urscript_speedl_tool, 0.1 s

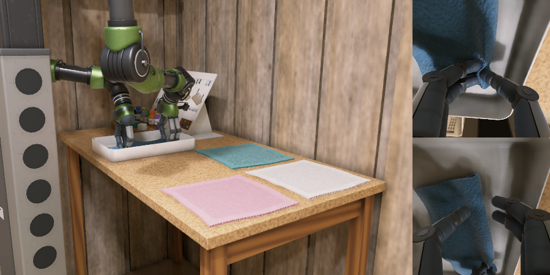R -139 326 1400, -4 100 5, 63 7 -77, 30, tips 0 -24 145, 12 23 147, -12 23 147. L -273 336 1293, -1 100 1, 58 1 -82, 0, tips 0 6 142, 12 -9 145, -12 -9 145. Base. Camera 1167, 0 22 97, 100 -1 0

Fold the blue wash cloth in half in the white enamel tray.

speedl(in_tool([0.002, -0.022, 0.030, 0.13, 0.00, -0.12]), a=5) # right
rq_move(194) # right
set_thumb([0.000, 0.000, 0.000]) # right
set_index([0.000, 0.000, 0.000]) # right
set_middle([0.000, 0.000, 0.000]) # right
speedl(in_tool([0.000, 0.000, 0.000, 0.00, 0.00, 0.00]), a=5) # left
rq_move(255) # left
set_thumb([0.000, 0.000, 0.000]) # left
set_index([0.000, 0.000, 0.000]) # left
set_middle([0.000, 0.000, 0.000]) # left
set_base([0.000, 0.000, 0.00])
